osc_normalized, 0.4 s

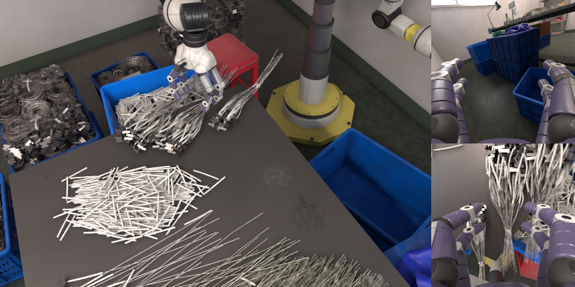R 874 -431 904, 18 -6 -98, -33 -94 0, 108, tips 29 -66 234, 29 67 234, -29 66 235, -29 -67 234. L 465 717 619, 100 3 -7, 2 -97 -23, 202, tips 29 117 235, 29 -117 234, -29 -117 234, -29 117 234. Camera 1919 19 1966, -60 -23 -77, -25 96 -9

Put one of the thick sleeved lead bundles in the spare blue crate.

[0.014, -0.110, -0.195, 0.059, 0.152, 0.041, -0.07, 0.000, 0.000, 0.000, 0.000, 0.000, 0.000, 0.000, 0.000, 0.000, 0.000, 0.000, 0.000, 0.000, 0.000, 0.000, 0.000, 0.000, 0.000, -1.00, 0.000, 0.000, 0.000, 0.000, 0.000, 0.000, 0.000, 0.000, 0.000, 0.000, 0.000, 0.000]
